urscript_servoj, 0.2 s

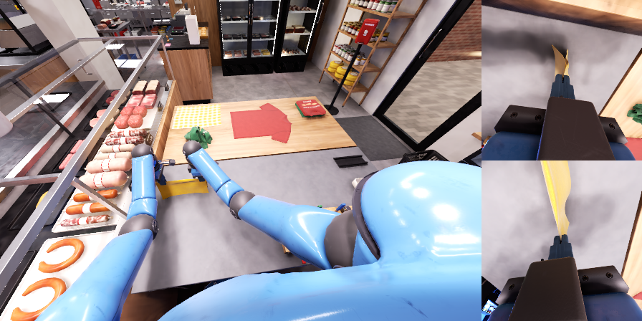R joints -21 38 64 0 -102 -53, 613 -7 125, 0 0 -100, 96 -27 0, 2. L joints -3 41 58 0 -100 78, 666 186 124, 0 0 -100, 96 -26 0, 2. Torso joints 715. Base. Camera 103 -28 836, 60 -23 -77, -36 -93 0
servoj([-0.3734, 0.6692, 1.1177, -0.0010, -1.7875, -0.9192]) # right
rq_move(249) # right
servoj([-0.0505, 0.7229, 1.0175, 0.0017, -1.7433, 1.3557]) # left
rq_move(250) # left
set_torso([0.715])
set_base([0.000, 0.000, 0.0000])

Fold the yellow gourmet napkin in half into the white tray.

servoj([-0.3743, 0.6702, 1.1142, -0.0009, -1.7863, -0.9182]) # right
rq_move(255) # right
servoj([-0.0497, 0.7235, 1.0185, 0.0015, -1.7457, 1.3549]) # left
rq_move(255) # left
set_torso([0.739])
set_base([0.000, 0.000, -0.0002])
